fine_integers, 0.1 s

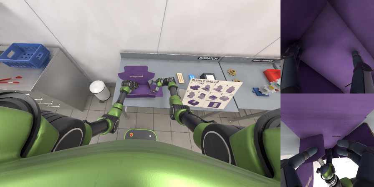R 591 -77 44, -25 67 -70, -96 -28 7, 45, tips 0 -32 129, 12 30 131, -12 30 131. L 571 109 17, 7 9 -99, 70 -71 -1, 126, tips 0 76 145, 12 -75 146, -12 -75 146. Base. Camera 95 2 916, 44 3 -90, 7 -100 0
59072,-7697,4385,-20337,15714,9117,4536,0,-3216,12918,1152,3043,13083,-1151,3016,13065,57092,10939,1676,-28546,-11719,-1540,12610,0,7590,14545,1151,-7513,14627,-1152,-7492,14639,0,0,0

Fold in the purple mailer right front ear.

58184,-5750,4433,-18635,14908,10203,4500,0,-3151,12937,1152,2992,13103,-1151,2999,13065,56658,11175,782,-28568,-11683,-1513,12610,0,7758,14490,1152,-8355,14213,-1152,-7423,14705,-7,2,1
